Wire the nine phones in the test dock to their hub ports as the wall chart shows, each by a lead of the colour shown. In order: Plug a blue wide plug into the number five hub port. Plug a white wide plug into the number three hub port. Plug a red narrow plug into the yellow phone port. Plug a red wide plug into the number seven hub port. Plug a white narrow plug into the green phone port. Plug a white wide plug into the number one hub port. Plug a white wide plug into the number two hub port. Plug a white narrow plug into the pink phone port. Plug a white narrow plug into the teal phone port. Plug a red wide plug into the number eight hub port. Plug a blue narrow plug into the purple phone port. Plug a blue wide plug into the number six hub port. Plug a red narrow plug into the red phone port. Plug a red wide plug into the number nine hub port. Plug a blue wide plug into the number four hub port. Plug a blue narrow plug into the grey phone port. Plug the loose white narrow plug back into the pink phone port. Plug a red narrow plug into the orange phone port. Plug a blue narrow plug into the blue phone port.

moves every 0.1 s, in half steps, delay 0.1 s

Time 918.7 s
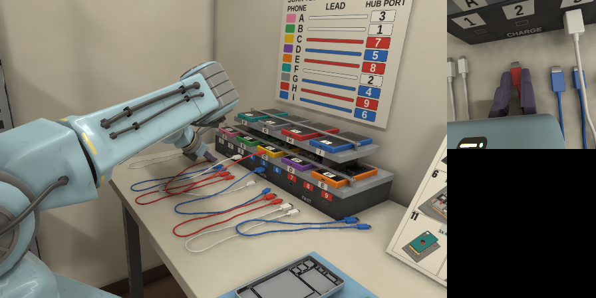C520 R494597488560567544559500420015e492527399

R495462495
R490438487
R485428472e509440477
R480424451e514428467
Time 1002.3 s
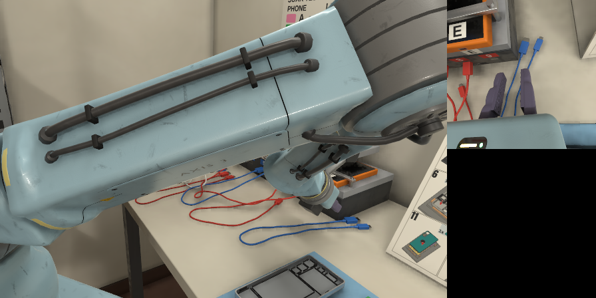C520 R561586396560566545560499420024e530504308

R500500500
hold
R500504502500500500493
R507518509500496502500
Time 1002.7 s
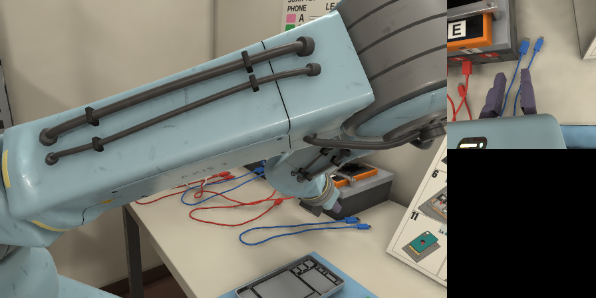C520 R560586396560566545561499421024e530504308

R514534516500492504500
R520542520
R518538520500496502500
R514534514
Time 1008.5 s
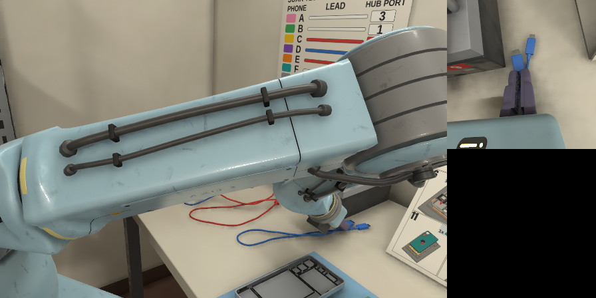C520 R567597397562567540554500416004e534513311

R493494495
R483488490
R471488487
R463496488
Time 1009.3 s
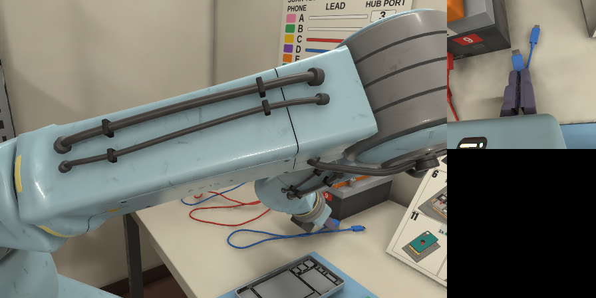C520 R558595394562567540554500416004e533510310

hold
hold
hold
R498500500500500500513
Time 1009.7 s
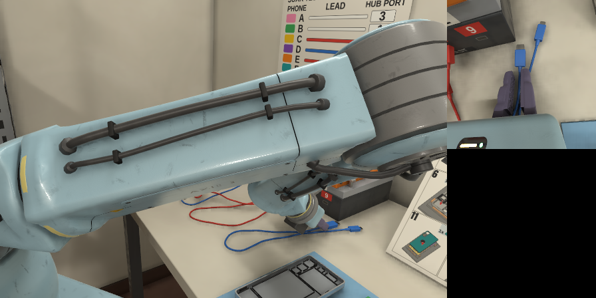C520 R555597396562567540554500416011e534512312

R494486497
R493468495
R487460490e488466486
R483466488
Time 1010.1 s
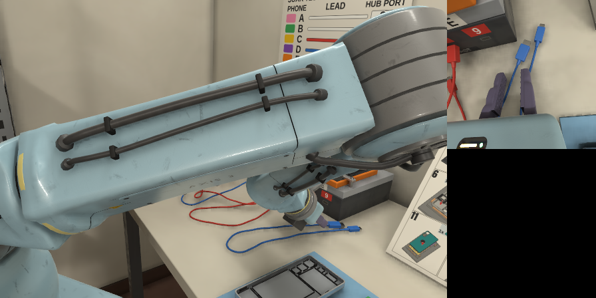C520 R554595395562567540554500416024e532509311

R487480492
hold
R500500500
hold
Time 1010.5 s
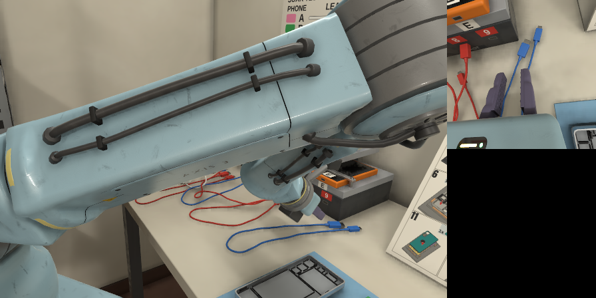C520 R552589394562567540554500416024e531504310

R502500500500502500500
R510504503500512500500
R517506506500522500500
R521508507500530500500
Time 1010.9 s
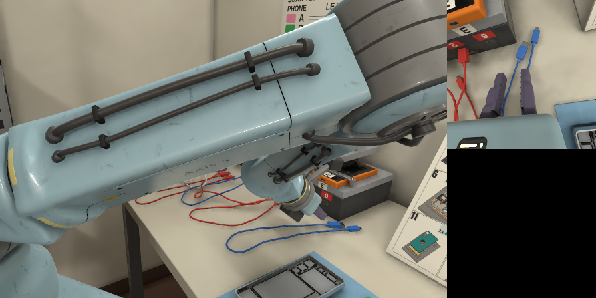C520 R553589394564567536549500413024e531504311

R523510507500536500500
R525510509500538500500
R525512507500536500500
R524514505500528500500
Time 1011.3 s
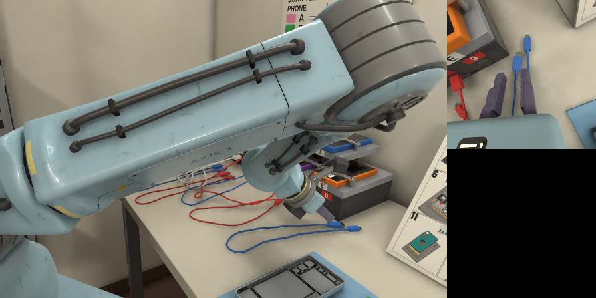C520 R559591396572567518525500403024e531505322

R524520505498518500500e505522525
R520524504
R514524502500502500500
R506514501
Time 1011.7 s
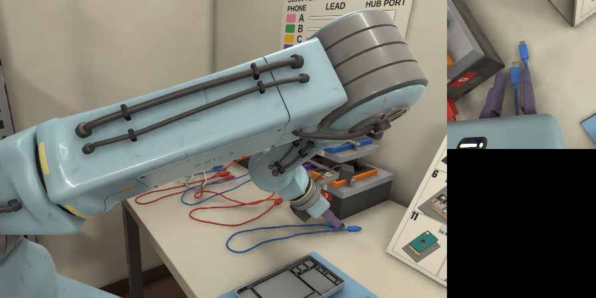C520 R563596396573567510514499401024e532509328

hold
hold
R500500500500500500485
hold
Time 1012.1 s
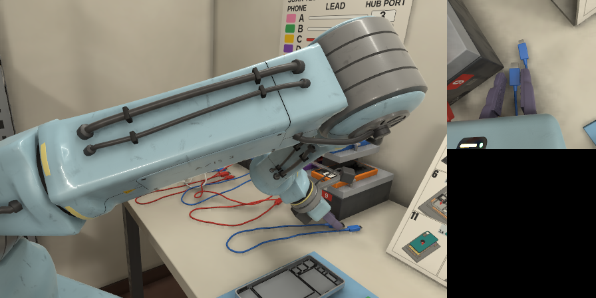C520 R564597396573567510513499401024e532511329

hold
R500502500
hold
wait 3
R498480500
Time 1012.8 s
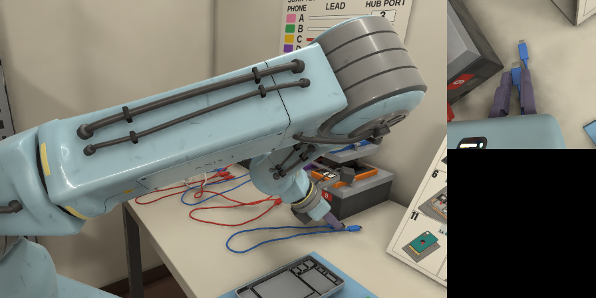C520 R563597396574567510513500401015e532511329

R492458499
R482436500500498500500e481448488
R470422498500496500500e474436483
R456412495500494500500e464422480
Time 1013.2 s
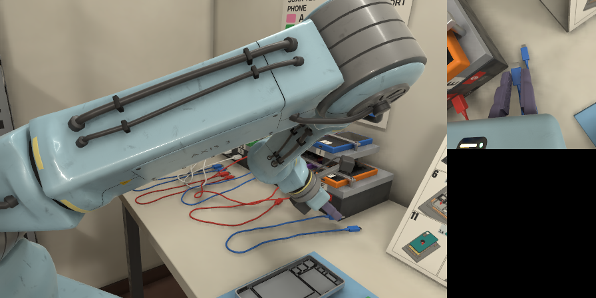C520 R562589396573567510514499401015e530504327

R442406495500490500500e456414479
R436408496500488500500e450414478
R436410498500488500500e444416477
R433412506500488502500e440422483
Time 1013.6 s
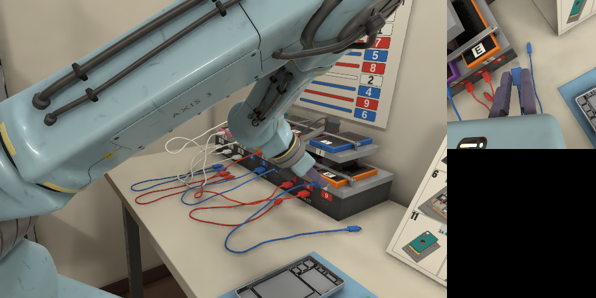C520 R550569395573567515521500402015e521486323

R427416517500486502500e439428491
R425432537500486500500e448444514
R425450557500486500500e459464537
R434482581500488500500e482492564
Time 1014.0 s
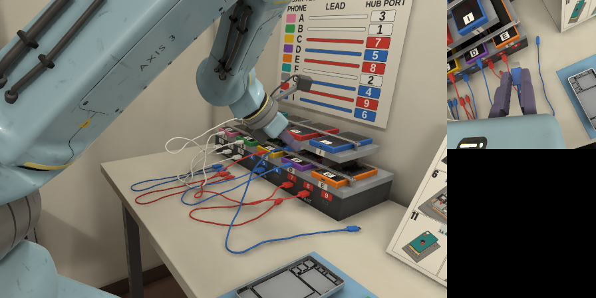C520 R535552399571567523531500405015e508471321

R447510590500488500500e502520581
R467540589500488500500e523544581
R483558576500488500500e536560573
R498572564500488500500e541570561
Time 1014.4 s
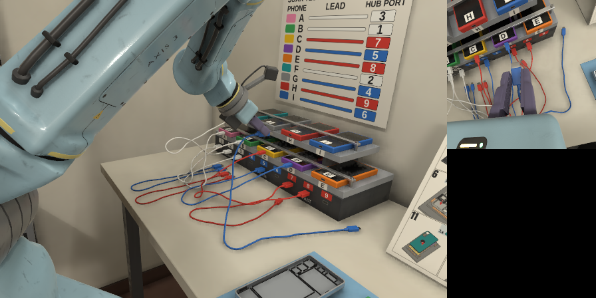C520 R523553417568567529539500408015e508474337

R510578554500488500500e542576549
R517584546500488500500e541582541
R519584543502488500500e538582535
R521584543502490500500e534584532
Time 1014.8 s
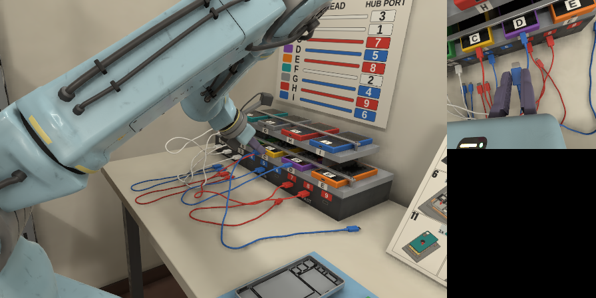C520 R525569430565568534547499412015e516490349

R521580541500490500500e531582530
R522566535500492500500e524570521
R525546527502494500500
R528530521
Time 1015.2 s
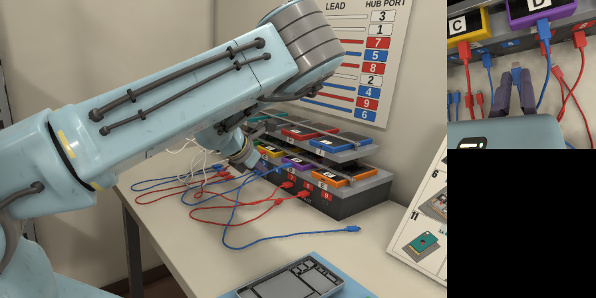C520 R529586439563568539553499415015e523506356

R526518517
R515508510
hold
hold
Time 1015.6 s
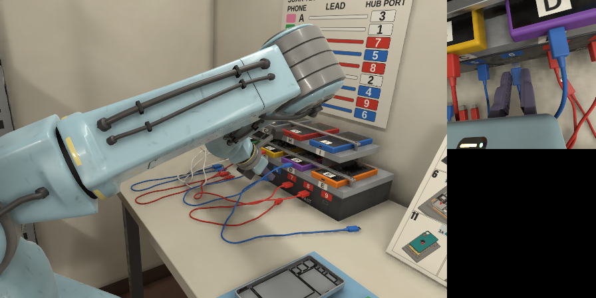C520 R534590442562568540554500416015e524512357

hold
R502500500
R504500500
R506500503
R507500505
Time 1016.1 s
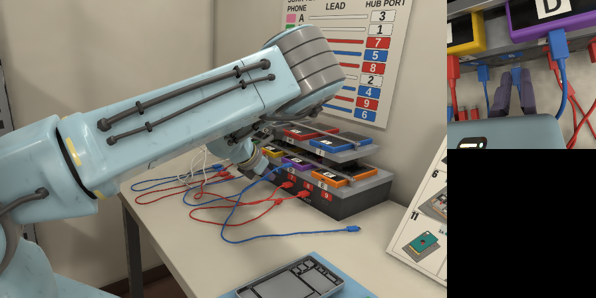C520 R534590442562567540554500416015e524512357

R509500505
R509500505
R511500505500500498500
R513500508
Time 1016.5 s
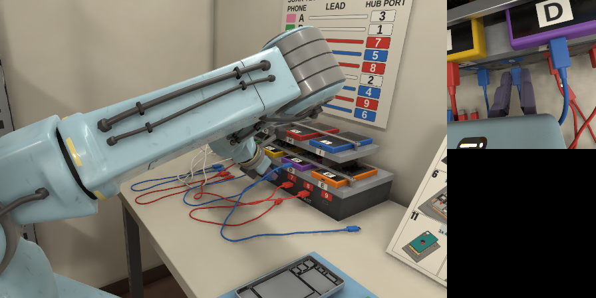C520 R536590443562568540554500416015e524512357

R515500508
R517500510
R517500510
R519500510e504512500
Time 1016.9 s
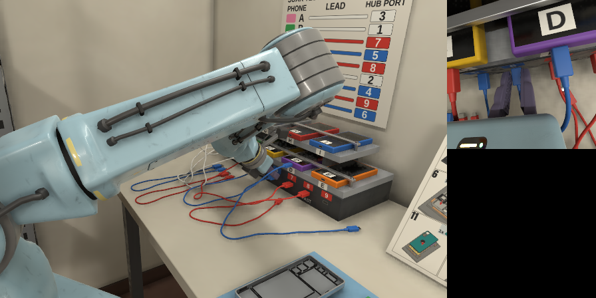C520 R537590444562568540554500416015e524513357

R502502500500500500500
hold
hold
hold
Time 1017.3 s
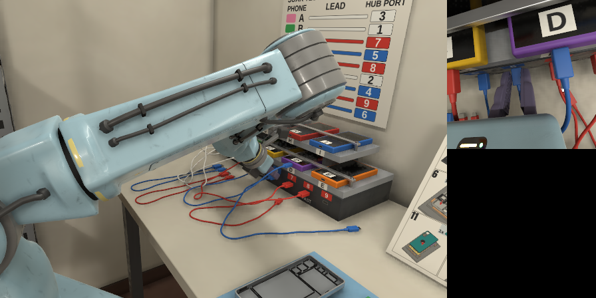C520 R537590444561568540555500416015e525513357

R502500500
hold
R502500500500502498514
R502500500500502498510
R502500500
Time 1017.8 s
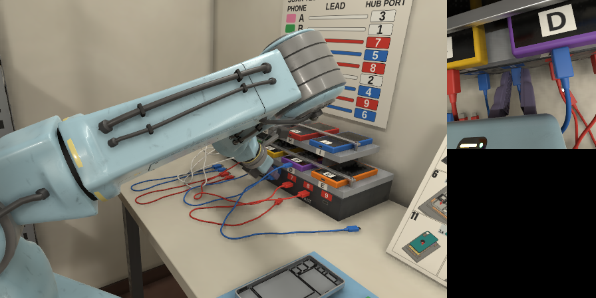C520 R537590444562568540554500416015e524513357

hold
R498498498
R489486491
R476472483
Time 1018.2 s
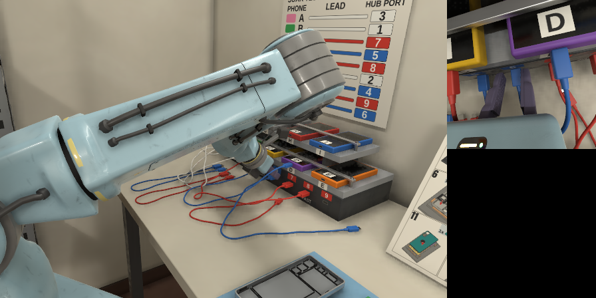C520 R537590444562568540554500416025e524513357

R455468474500498500500
R437472472
R413486484500496500500
R395500502500494500500e469482543
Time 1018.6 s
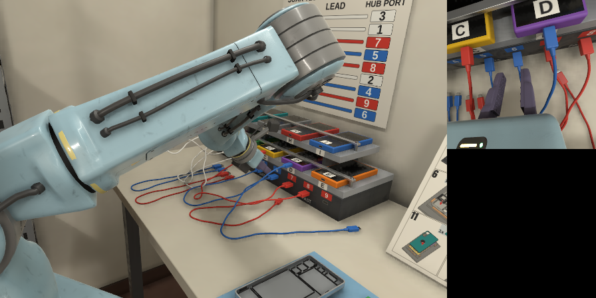C520 R528584439562567540555500416025e522505356

R396508528500494500500e462500564
R407510549498496500500e459510574
R428510550498496500500e464514564
R449508536
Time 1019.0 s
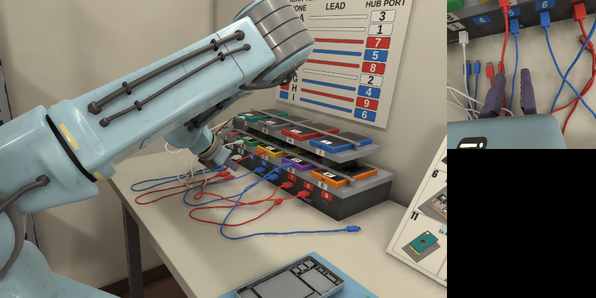C520 R507585444560567543558499419025e514503368

R476504517
R491502507
hold
hold
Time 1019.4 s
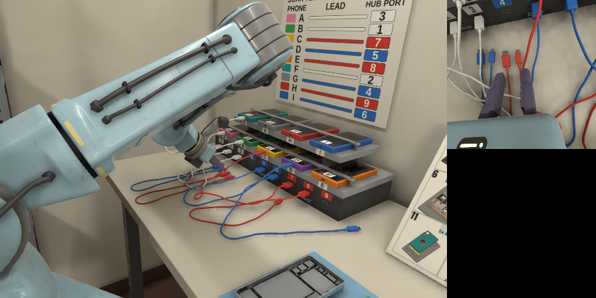C520 R500586449560567543559499419025e510505374

R507508513500500500490
R515518526
R520526535500502500500
R522526533e504538515
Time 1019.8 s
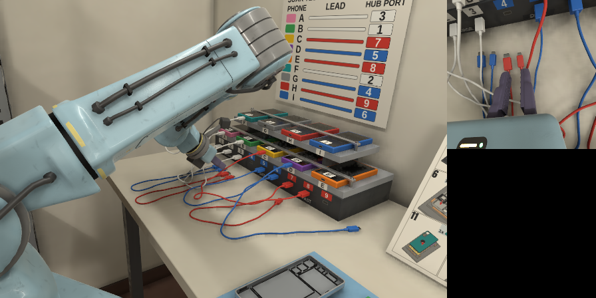C520 R502588452560567543559499419015e510507376

R523526525502502500500e509540509
R523524513
R518514498500500500500
R516506486
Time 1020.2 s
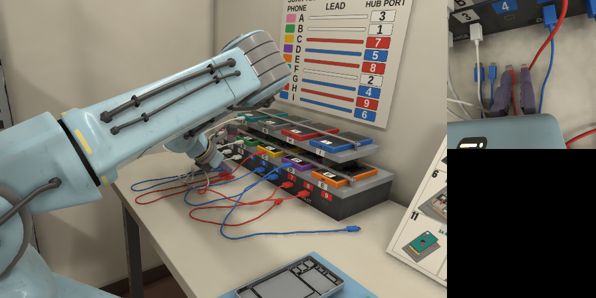C520 R507593458561567542558500418015e511514378

R510502487
R505504495
R500510500
R500514500
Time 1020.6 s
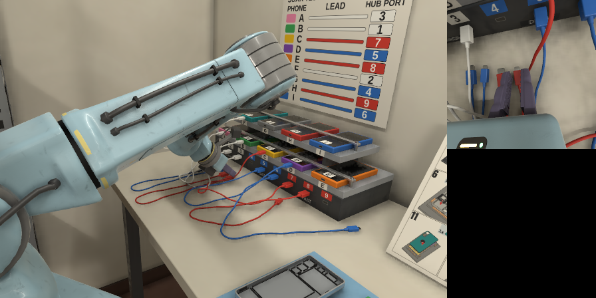C520 R509594456561567542558499418015e513514376

R498514502
R500514502
hold
hold
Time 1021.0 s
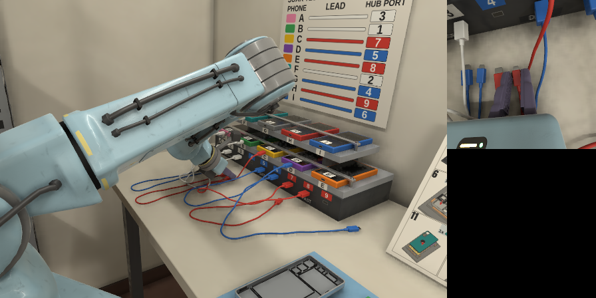C520 R509597456561567542558499418015e513516377

R500504500500500500492
hold
hold
hold
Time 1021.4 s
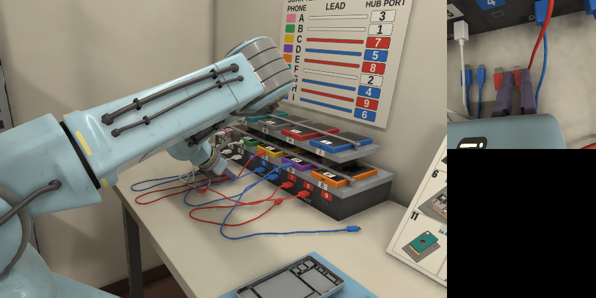C520 R509597456561567543558499418012e513516377

R498502498
R489490493
R479476487500500502500
R468458478e493462489
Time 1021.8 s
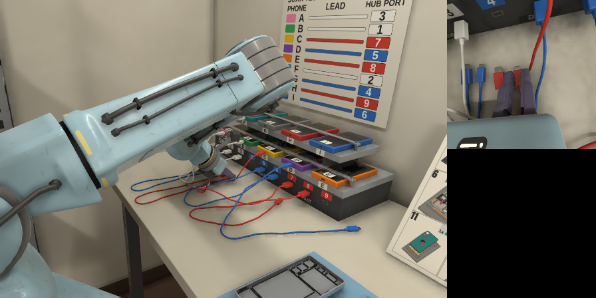C520 R508596455561567543558499418011e512515377

R468446468e492450483
R488434462e496436467
R515426461e502432450
R539420460500502500500e508434434
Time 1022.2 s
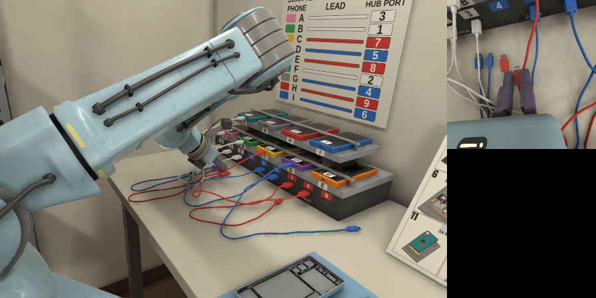C520 R503585449561567543558500418011e511504373

R553418464500504500500e511438427
R564422469e511448429
R571432478e512462435
R577452497500502500500e516486454
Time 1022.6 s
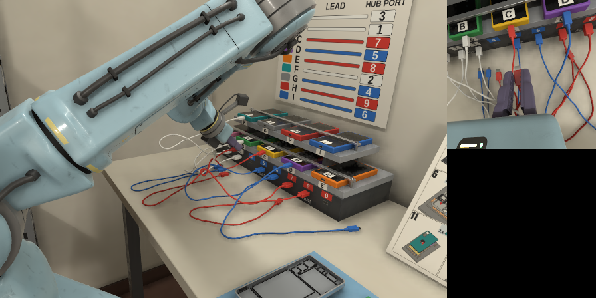C520 R513568441561567542556500417011e513491358

R581472516500504500500e519510474
R581490528e521526492
R577498531e520534502
R563502528e517534506
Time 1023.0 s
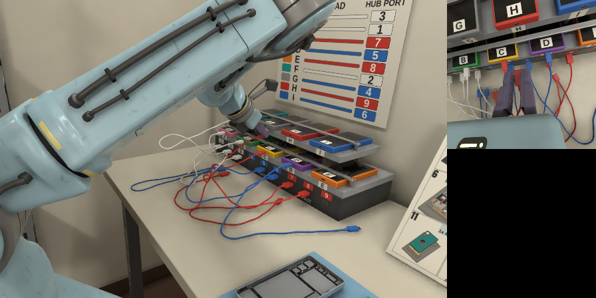C520 R530561443562568540555500416011e517492351

R548506522
R536508518500502498500
R526510517
R513506512500500500500
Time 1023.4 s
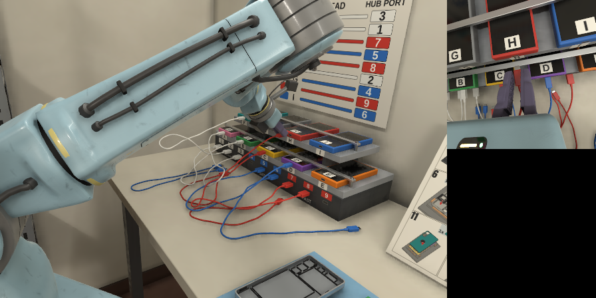C520 R541562448562567540554499416011e520498353

R504502502
hold
hold
hold
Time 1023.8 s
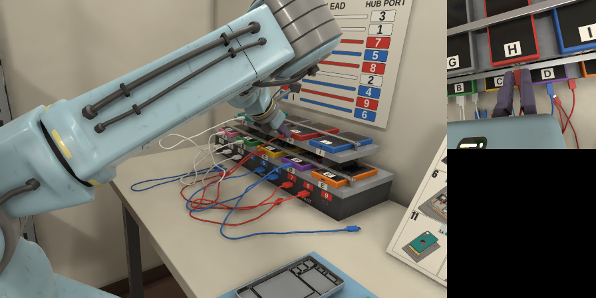C520 R543563450562567540554500416011e520499354

R502500502
R503502504
R505502505
R507500505
R509500505
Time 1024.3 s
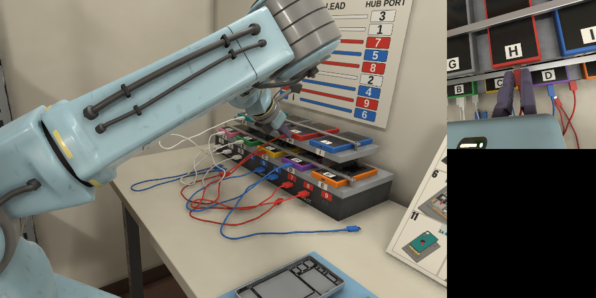C520 R544563451562567540554499416011e520500354

R511500507
R513500508
R515500508
R519500510
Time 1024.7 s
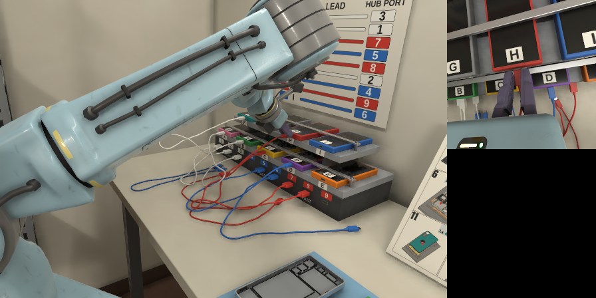C520 R545563452562568540554499416011e520500355

R517500510
R502502500500500500500
R502502500502500498500
hold
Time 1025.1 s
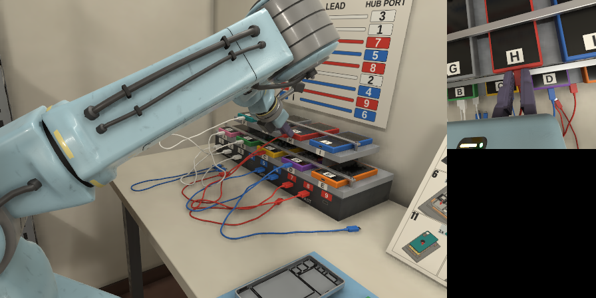C520 R545563452561568539555499416011e520500355

hold
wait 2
R502500500500500500515
R504500500500502498513
hold
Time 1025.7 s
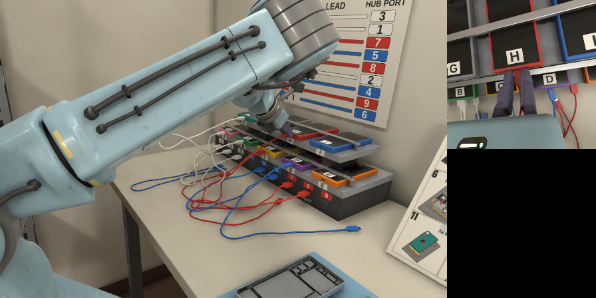C520 R545563452562568540555500416011e520500355

R500500500500500500500
R498498498
R489488493
R478476485
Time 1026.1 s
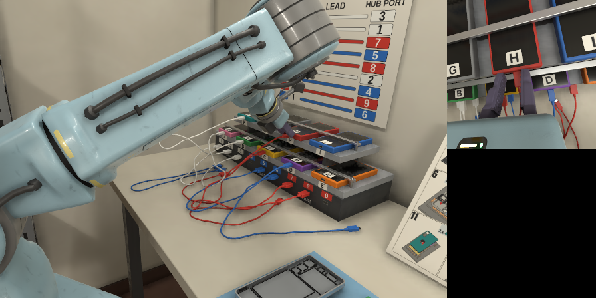C520 R546563452562567540554499416024e520500355

R460478483
R443494489e488478499
R429522502500498500500
R422544509
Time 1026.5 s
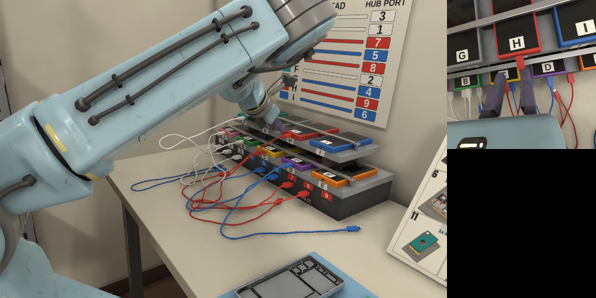C520 R537560449562567540554500416024e517494354

R418554512500498500500e485514544
R416556514500496500500e484522548
R418556512e480524552
R416558512e477526556
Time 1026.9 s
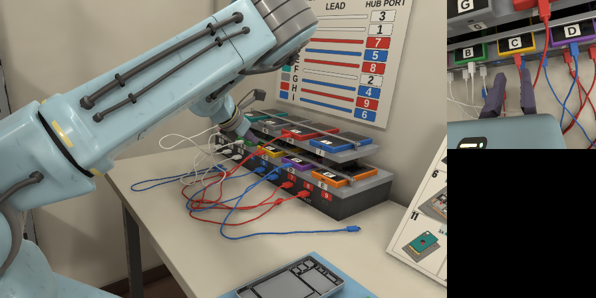C520 R520570451562567541556500417024e514497363

R416554512500498502500e473526557
R422554513e471528557
R436544511500498500500e474524547
R457530507e482518532
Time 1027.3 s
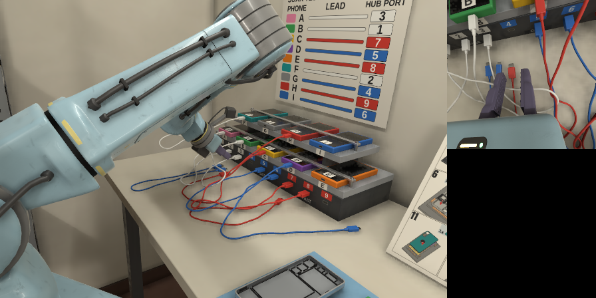C520 R504580453561568542557500418024e508503375

R477514503
R492504501
hold
hold
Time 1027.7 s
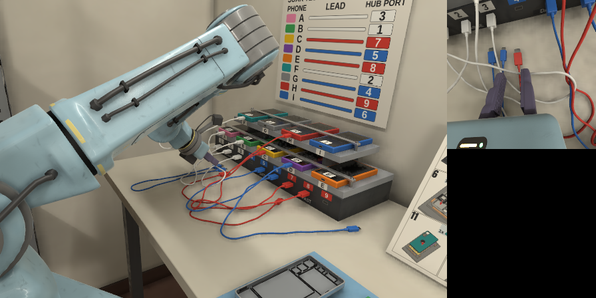C520 R496586455561567543558500418024e506505379

R509512507500502500497
R519522512500504500500
R526532517498506500500
R528532519500508500500
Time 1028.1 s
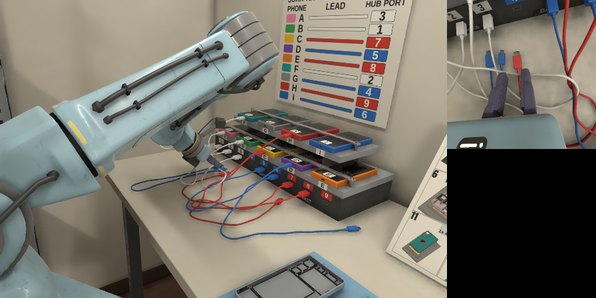C520 R498588456561567542556500417021e506507380

R524532517500506500500e507538511
R519528512
R513522508
R507518505
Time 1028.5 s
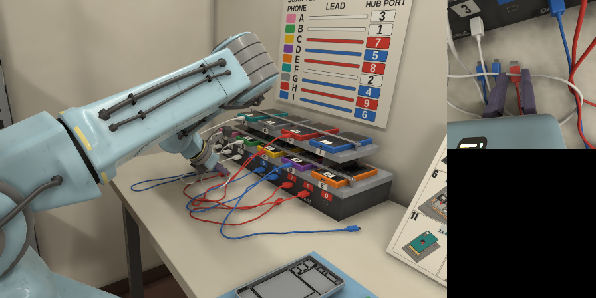C520 R504595460563567539553499415021e507515383

R502514502
R500512502500500500488
hold
hold
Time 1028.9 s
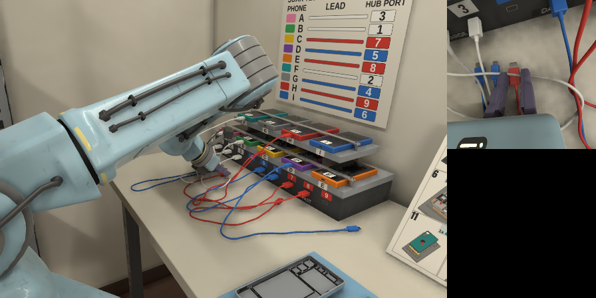C520 R504596460563567539553500415020e507516383

hold
hold
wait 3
R500486496498500502500
R497466494
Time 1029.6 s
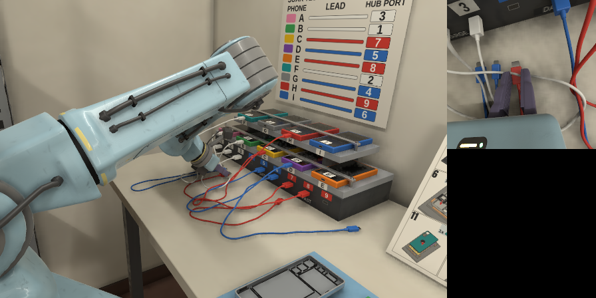C520 R504597461563566540553500415015e507516383

R491440487e498452480
R489424475e498436469
R492418453e499422456
R494422435500500500500e501418444
